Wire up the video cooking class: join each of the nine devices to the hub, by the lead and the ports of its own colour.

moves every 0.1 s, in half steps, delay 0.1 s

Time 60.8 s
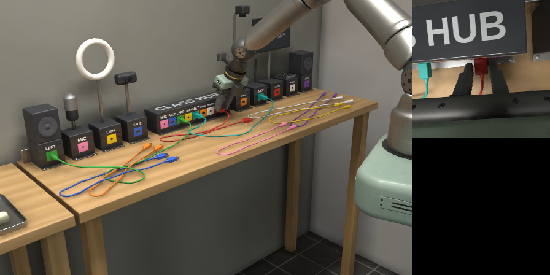C521 R509620624469591527576507565025e591516568

R518464486502516498500
R519476488502528498503e485460466
R517484489502534500500e475466464
R520490492500536500500
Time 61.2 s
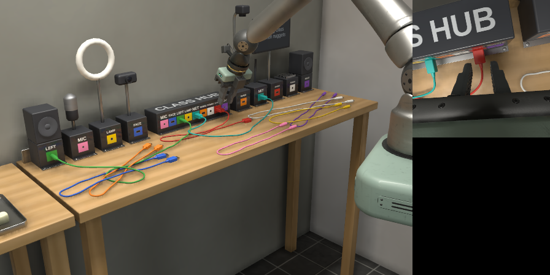C521 R513613622473591533585506553028e590508562

R517492489502536498500
R516492491502538498500
R514494493502538498500
R514498493500536498500
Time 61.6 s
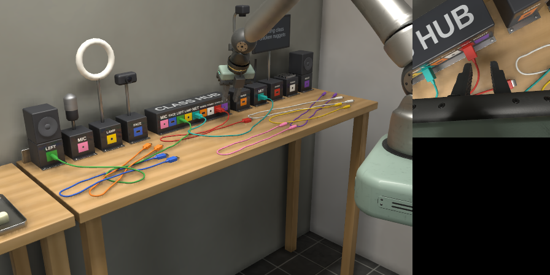C521 R517611620484590540596506527028e583502554

R512498492500536498500
R512500492502536498500
R510500494502536498500
R512500494500536498500
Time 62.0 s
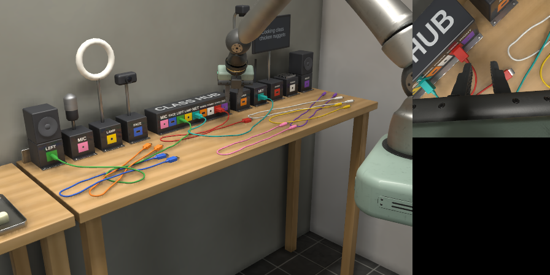C521 R520611618496590544600504500028e576501548

R512500494500536498500
R510500492500538498500e479510493
R510500492501538496500e480512496
R512500494501536496500
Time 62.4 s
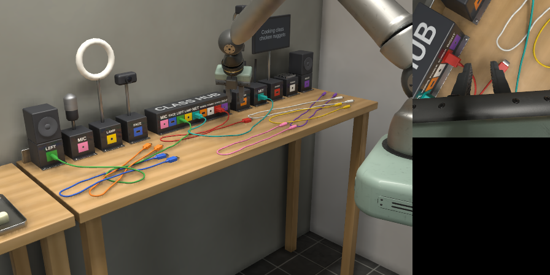C521 R522611617510590543596503472028e571502545

R512502494500536498500
R513504495500536498500
R512508492500536498500
R514512491500536498500
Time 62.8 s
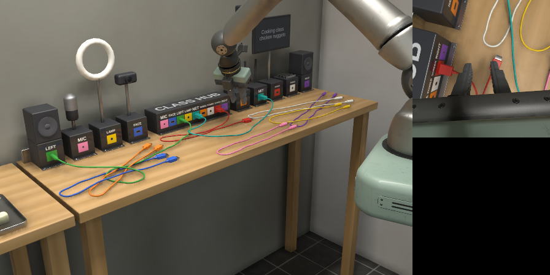C521 R525611616523589539584502446028e566505544

R516518491500536498500
R516520491500536498500
R514522491500534498500
R514518491500532498500
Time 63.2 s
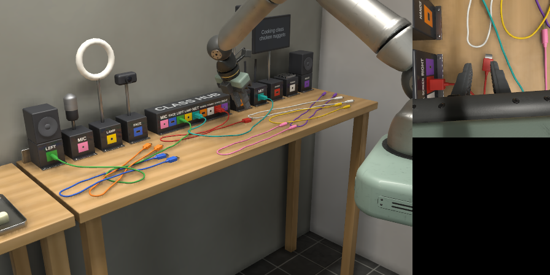C521 R528615614534589531567501425028e562510545

R512514494500524498500
R507508495500516498500
R504504499
R502502500
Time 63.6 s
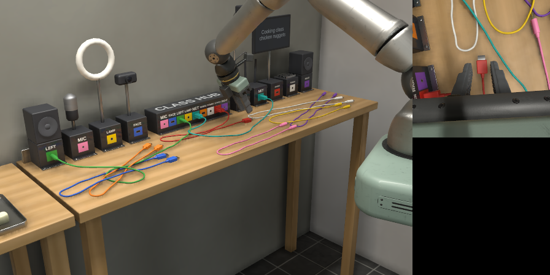C521 R530618612540588526553500415028e560514546

hold
hold
R500520500
R498540500500502500500e495522515
R498542500e495524515
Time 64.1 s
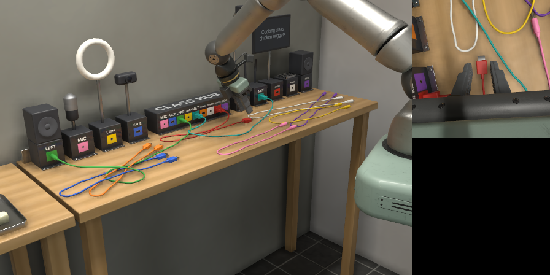C521 R530620613540588526554500416028e559515546

R500530500e494518509
R498516500e495510503
Re498502500
R500500500
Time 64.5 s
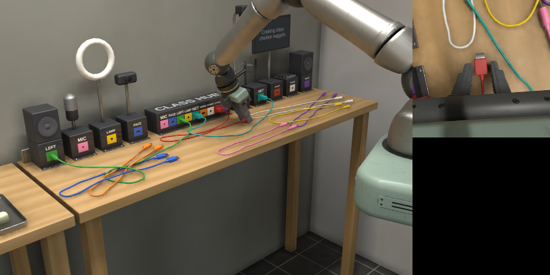C521 R530627612540588525553500415028e558519548

hold
R500500500500500500472
hold
hold
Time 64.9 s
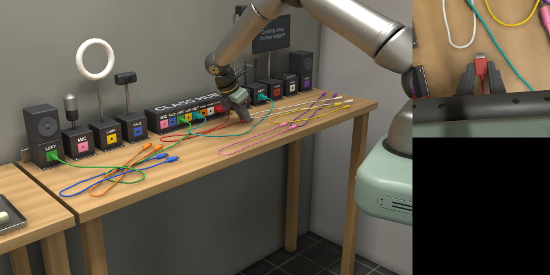C521 R530627612540588525553500415019e558519548

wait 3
R502478500500496500500
R504452501500488500500
R516430504498480500500
R531418507498474500500
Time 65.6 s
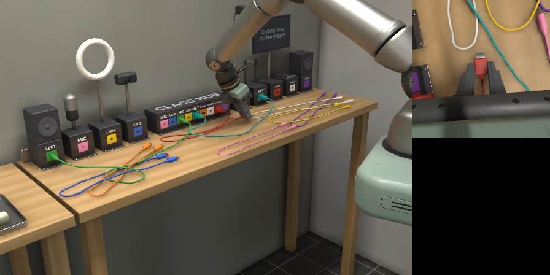C521 R530622613539588527556501417019e559515547

R542416512500470500500
R545424518500468500500
R543450526500466500500
R540472534500464500500
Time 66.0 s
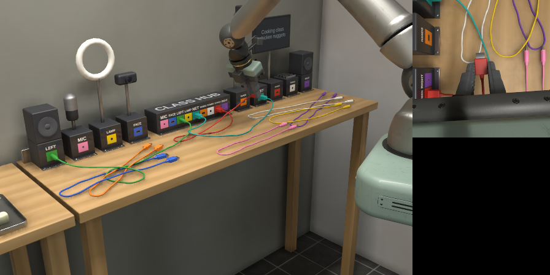C521 R539604615532588535573500432019e570500542

R536488539500464500500
R536496541500466500500e544488514
R536500541500466500500
R538502541500464500500
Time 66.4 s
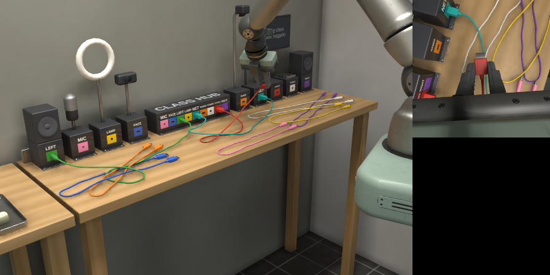C521 R547600624522588542589500454019e580495543

R535500543500464500500
R538500541500464500500
R536500541500464500500
R538500541500464502500
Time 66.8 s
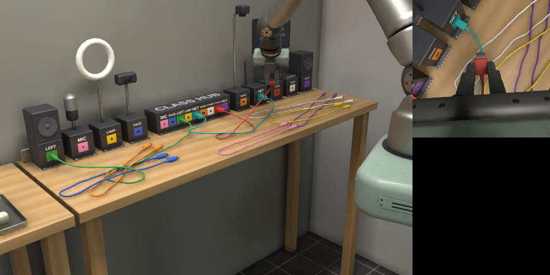C521 R555601633510588546598500480019e589493547

R537500543500464502500
R538500541500466500500
R536500541500466500500
R536500541500464500500
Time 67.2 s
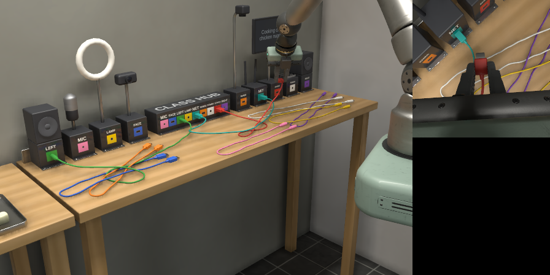C521 R563601642497588547600500507019e602494553

R535504543500464500500
R531506544500464500500
R526520549500464500500e583554549
R518534555500464502500e577572556
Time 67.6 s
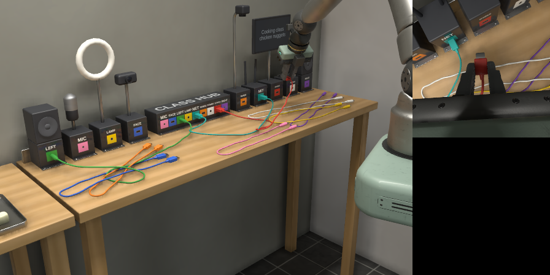C521 R570601652485588544594500533019e618500561

R509548559502466502500e559586558
R501556558502468500500
R497556549500474500500
R492550537500482500500
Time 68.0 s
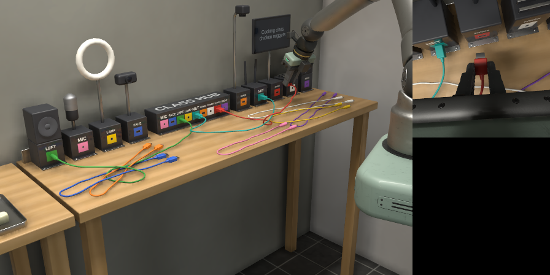C521 R572611664473588539583500556019e631518573

R491540523502490500500
R491530512502494500500
R495514505
R498504502
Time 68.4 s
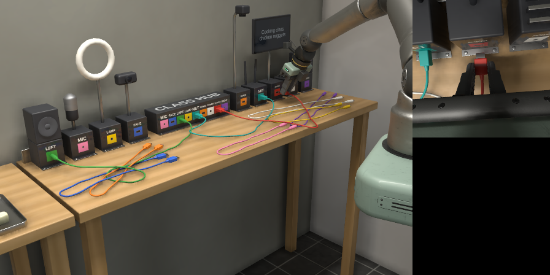C521 R571620670469588536577501564019e632530579

hold
hold
R495500505
R490500510500498498500
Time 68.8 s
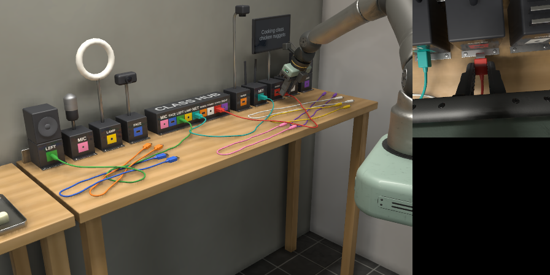C521 R570620670469588536577500564019e631530579

R489502512
R491500512
R489500514
R484502517502500502500
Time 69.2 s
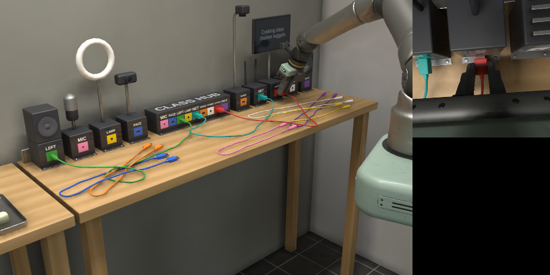C521 R568620673470588536576500565019e628533581

R482502518
R479502520503500503500
R482502518
hold
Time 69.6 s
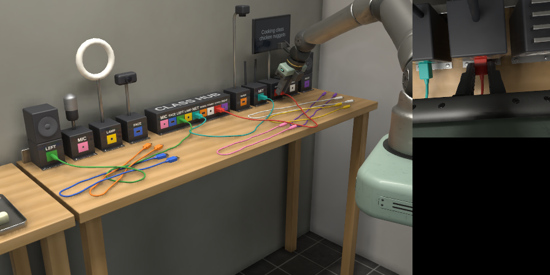C521 R567620674470589535576500565019e627535581

hold
R487502511505500503500
R492502506503500503500
R497500503
R500500500502500500500
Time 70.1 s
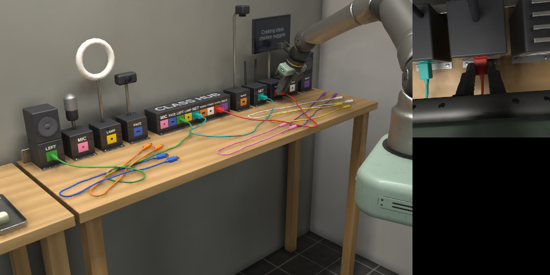C521 R567621674470589535576500565019e627534581

R500500498
hold
hold
R500500498500500500510
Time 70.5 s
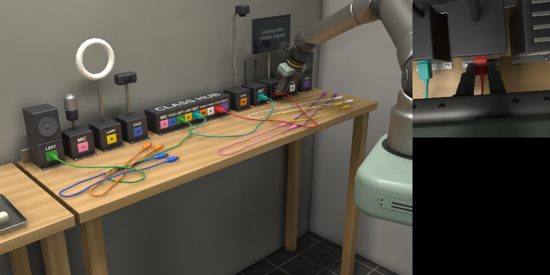C521 R567621674470588536576500565019e627533581

R500500498500500500506
hold
hold
R503490497
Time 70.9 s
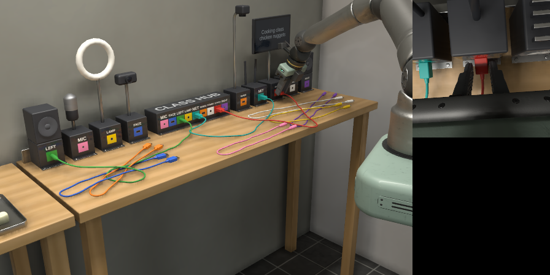C521 R567621674470588536576500565025e628533581

R509472488
R496460472500506502500
R468458452500518502500
R438470437498524500500e448424466
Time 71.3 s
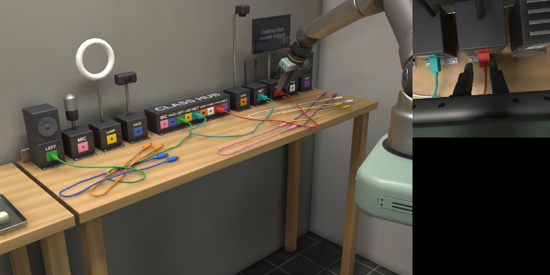C521 R567614669470588537579500562025e629527578

R428484430498522500500e432434466
R426496430498520502500e422442466
R422496429500518502500e414450462
R424498429500518500500e413458460
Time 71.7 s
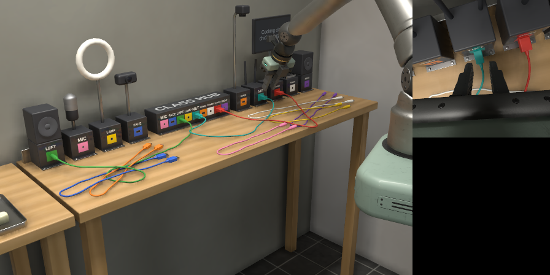C521 R551611654476588541588502548025e615512571

R424500429500518500500
R422500429500518502500
R422500429498518502500
R424500429498518500500
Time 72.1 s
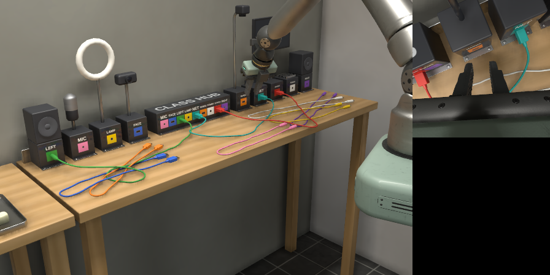C521 R532611636482588543594503534025e591503558

R424500429500518500500
R422500429500518502500
R422500427500518502500e434500454
R424502429500518500500
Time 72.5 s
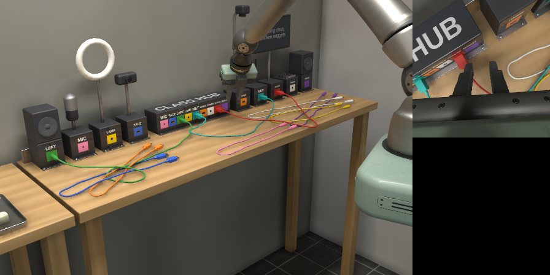C521 R518611622486588545597504523025e578501549

R422500429500518500500
R422500429500518500497
R422500429500518502500
R424502429500518502500
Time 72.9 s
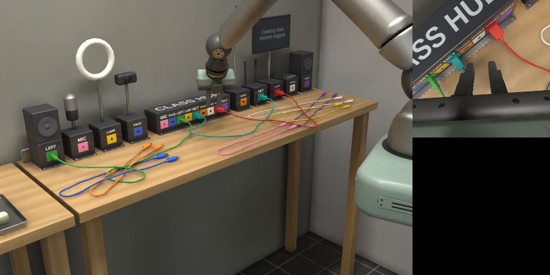C521 R501611606492588547600504509022e565503539

R424502429500518500500e450522466
R422500429500518500500e452528469
R422500429500516502500e453530465
R422500427500516502500e453534465
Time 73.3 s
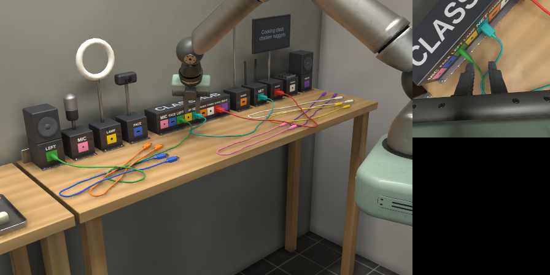C521 R484611590498588547600505495022e554508531

R424500429500518500500e451542464
R424502429502518500500e450550466
R423506431502518502500e450556466
R430514437500518502500
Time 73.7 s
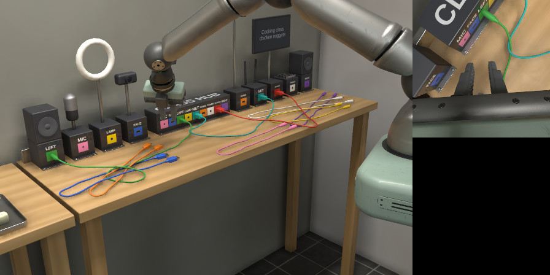C521 R467611574504588547598506482022e543517523

R439524443500520502500
R451530454502518502500
R466528468502514500500
R481518483500508500500
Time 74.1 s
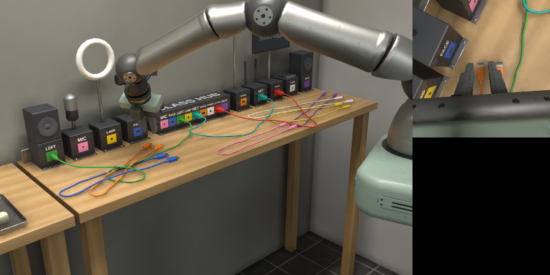C521 R455616562509588547594507468022e533532516

R491508494
hold
hold
R500520500500502500500
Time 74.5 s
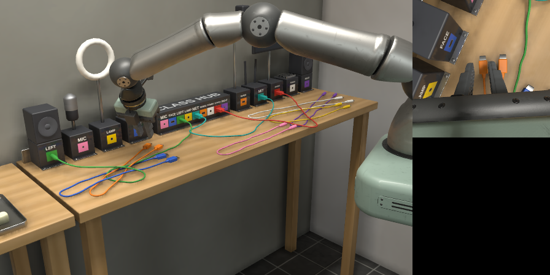C521 R453618561511588546594507466022e531537515

R500540500500504500500
R500544500
R500530500
R500514498
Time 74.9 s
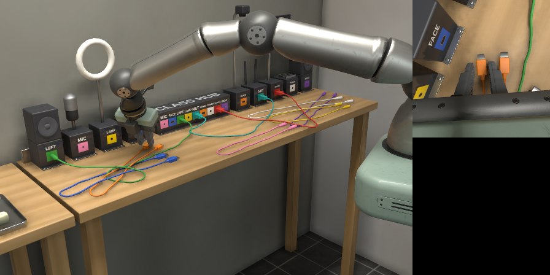C521 R453625561512588546593506464022e529542515

hold
R500500500
R498500500500500500478
hold
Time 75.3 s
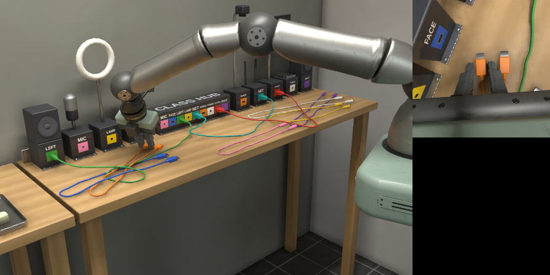C521 R453627561511588546593507464015e529543514

R500500500
hold
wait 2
R502476500500498500500
R506450501500494500500
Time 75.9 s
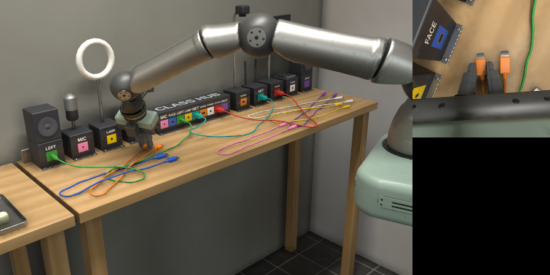C521 R453627561511588546593507464015e529543514

R520426502500488500500
R538416506500482500500
R554414516500476500500e561380512
R566426527498472500500
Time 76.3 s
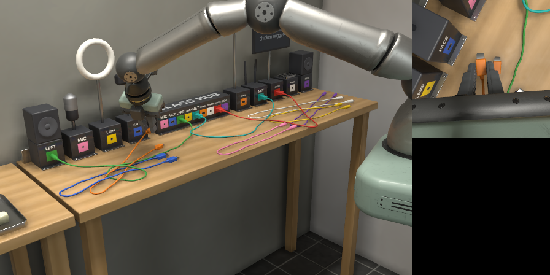C521 R458612561507588547596507473015e535526514

R569454540498468500500
R569480550500466500500
R569496557500464498500
R569498559498462498500
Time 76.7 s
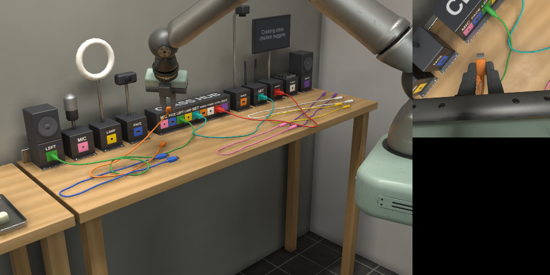C521 R472601570495588547600507497015e550505519

R569500559498462500500
R567500558500464500500
R567500558500464500500
R567502558500464500500e568480552
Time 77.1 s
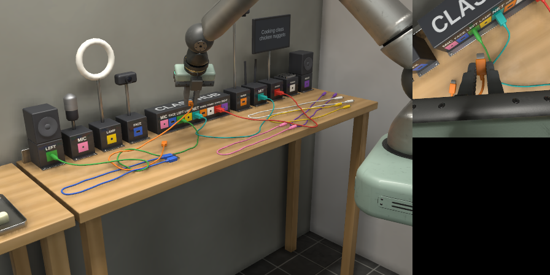C521 R487601583483588544597506525015e563496527

R562512563500464500500
R551526567498464498500
R532544569498470498500
R516556565500476500500
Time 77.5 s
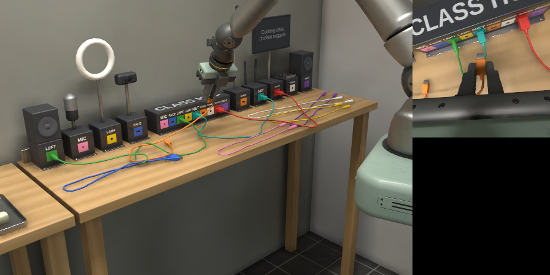C521 R501605599471589537585506553015e578497544

R503558552500482500500
R495554542500486500500
R492544527
R493532515502496500500
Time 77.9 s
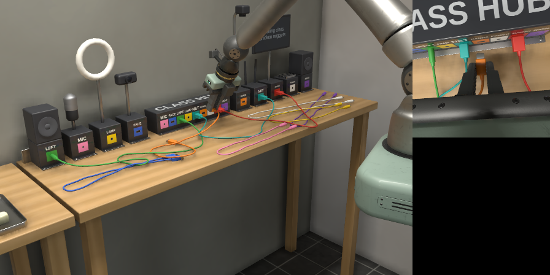C521 R501616609467589532578506563015e579505554

R494514507
hold
hold
R500500498
